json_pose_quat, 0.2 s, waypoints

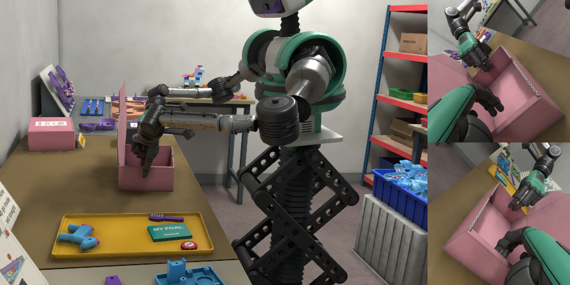R 474 -110 61, 22 12 -97, 8 99 14, 50, tips 15 14 124, 24 79 125, 7 80 126, -11 40 69, -21 39 59. L 491 130 71, 18 -16 -97, 7 99 -15, 50, tips 15 -14 124, 24 -79 125, 6 -79 125, -10 -40 67, -22 -39 59. Base. Camera 546 1434 495, -18 -95 -25, -98 17 6
{"right": {"position": [0.474, -0.110, 0.061], "rotation": [0.105, 0.048, 0.991, 0.065], "gripper": 0.050, "thumb": [0.015, 0.014, 0.124], "index": [0.024, 0.079, 0.125], "middle": [0.007, 0.080, 0.126], "ring": [-0.011, 0.040, 0.069], "little": [-0.021, 0.039, 0.059]}, "left": {"position": [0.491, 0.130, 0.071], "rotation": [0.092, 0.030, 0.992, -0.079], "gripper": 0.050, "thumb": [0.015, -0.014, 0.124], "index": [0.024, -0.079, 0.125], "middle": [0.006, -0.079, 0.125], "ring": [-0.010, -0.040, 0.067], "little": [-0.022, -0.039, 0.059]}, "base": [0.000, 0.000, 0.000]}

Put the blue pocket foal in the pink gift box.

{"right": {"position": [0.473, -0.113, 0.103], "rotation": [0.108, 0.049, 0.991, 0.067], "index": [0.024, 0.080, 0.125], "ring": [-0.010, 0.040, 0.068]}, "left": {"position": [0.489, 0.141, 0.116], "rotation": [0.091, 0.014, 0.993, -0.075], "ring": [-0.010, -0.040, 0.066], "little": [-0.021, -0.039, 0.059]}}
